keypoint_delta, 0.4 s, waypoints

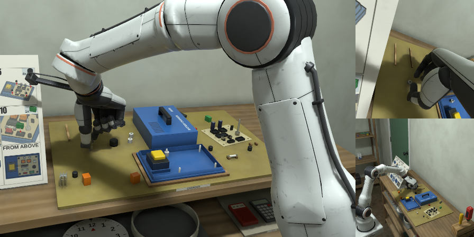R -186 458 820, 1 100 -1, 14 1 99, 6, tips 24 47 154, 25 87 157, 9 61 105, -14 57 94, -30 56 84. Base. Camera 1310, 4 41 91, 100 -9 0

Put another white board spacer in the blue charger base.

R498523500497501507497500498t500500500i500500500m500500500r500500500l500500500
